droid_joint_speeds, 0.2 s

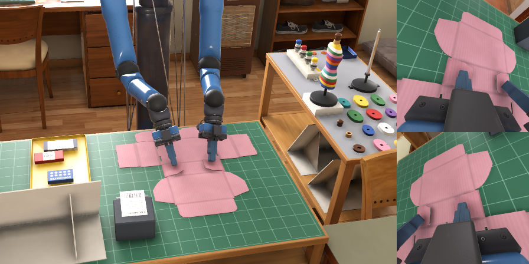R joints -12 27 76 1 -55 18, 743 -75 27, 72 16 -68, -1 -97 -24, 0. L joints -12 27 75 2 -55 17, 743 66 27, 71 -18 -68, -1 -97 24, 0. Torso joints 588. Base. Camera 2184 -420 1190, -79 23 -57, 24 97 6

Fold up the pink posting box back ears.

[-0.08, 0.07, 0.36, -0.32, -0.50, -0.01, 1.00, -0.08, 0.06, 0.36, -0.34, -0.48, 0.00, 1.00, 0.000, 0.000, 0.000, 0.00]
